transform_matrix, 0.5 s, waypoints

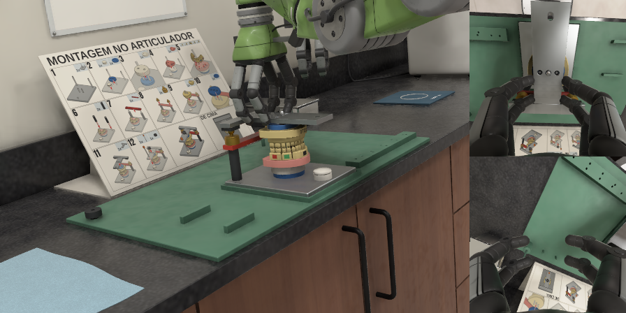R 588 -238 145, 0 0 -100, -53 85 0, 51, tips 19 -34 133, 18 33 133, -18 34 133, -18 -33 133. L 495 30 127, -2 0 -100, -4 100 0, 41, tips 18 28 146, 18 -28 146, -18 -29 146, -18 28 146. Base. Camera -194 808 327, 69 -68 -25, -72 -68 -13
right matrix: -0.851 -0.525 0.000 0.588 -0.525 0.851 -0.003 -0.238 0.001 -0.002 -1.000 0.145; gripper: 0.051; thumb: 0.019 -0.034 0.133; index: 0.018 0.033 0.133; middle: -0.018 0.034 0.133; ring: -0.018 -0.033 0.133
left matrix: -0.999 -0.037 -0.016 0.495 -0.037 0.999 0.002 0.030 0.016 0.003 -1.000 0.127; gripper: 0.041; thumb: 0.018 0.028 0.146; index: 0.018 -0.028 0.146; middle: -0.018 -0.029 0.146; ring: -0.018 0.028 0.146
base: 0.000 0.000 0.000

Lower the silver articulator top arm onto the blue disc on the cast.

right matrix: -0.851 -0.525 0.001 0.587 -0.525 0.851 -0.003 -0.238 0.001 -0.003 -1.000 0.145; gripper: 0.050; thumb: 0.019 -0.033 0.133; index: 0.018 0.033 0.132; ring: -0.018 -0.033 0.132
left matrix: -0.999 -0.037 -0.015 0.495 -0.037 0.999 0.002 0.030 0.015 0.003 -1.000 0.123; gripper: 0.045; thumb: 0.018 0.032 0.146; index: 0.018 -0.031 0.147; middle: -0.018 -0.031 0.146; ring: -0.018 0.030 0.147
